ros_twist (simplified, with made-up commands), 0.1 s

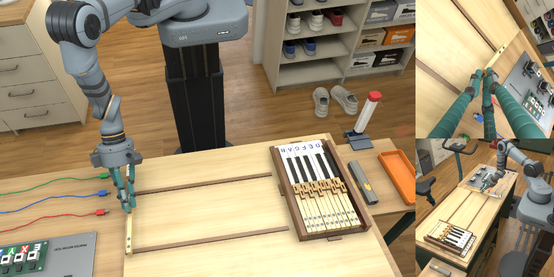R 581 -255 81, 57 -1 -82, 82 0 57, 15. Camera 1039 -20 893, -64 3 -77, 13 99 -7

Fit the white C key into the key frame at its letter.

twist: {linear: {x: 0.000, y: 0.069, z: 0.144}, angular: {x: 0.00, y: 0.00, z: 0.00}}
gripper: {position: 0.012}
